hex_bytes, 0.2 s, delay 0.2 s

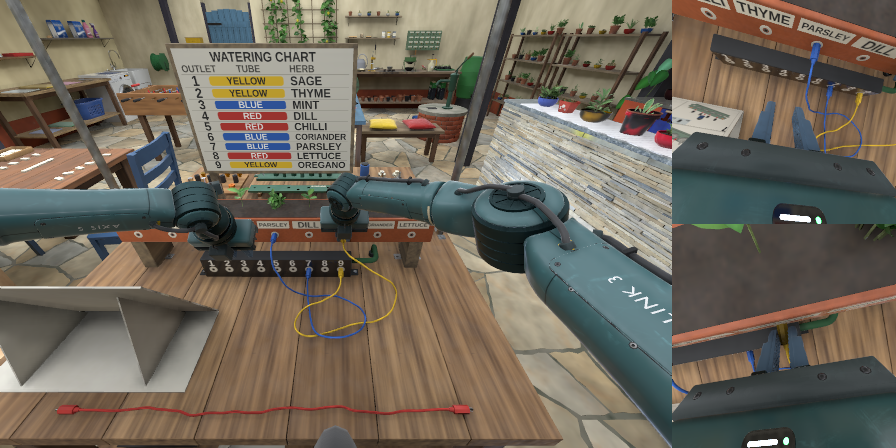R 20 439 559, 0 89 45, 100 0 0, 13. L -211 389 441, 0 87 50, 100 0 0, 25. Base. Head 0 35. Camera 581, 0 58 82, 100 0 0

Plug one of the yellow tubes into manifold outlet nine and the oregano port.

8058007F7800800800C53800800800800800800C53800800800800800
